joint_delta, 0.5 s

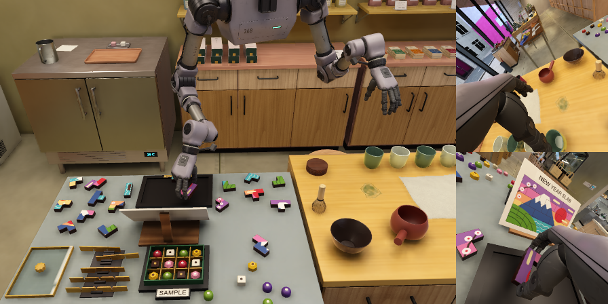R joints -23 13 101 -20 -55 60, 331 -406 55, 0 0 -100, 72 -70 0, 70, tips 14 3 125, 24 88 125, 5 88 125, -12 43 55, -28 40 50. L joints -1 22 137 17 -97 16, 419 321 311, 0 0 -100, -100 0 0, 96, tips 15 12 123, 26 -105 124, 5 -106 125, -16 -106 122, -40 -102 103. Torso joints 607. Base. Camera 1367 -635 953, -77 29 -57, 36 93 -1

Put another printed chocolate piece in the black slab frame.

R508528479472379716485t501511501i499494500m500496500r500500500l500499501 L500500500500500499500 B500500500
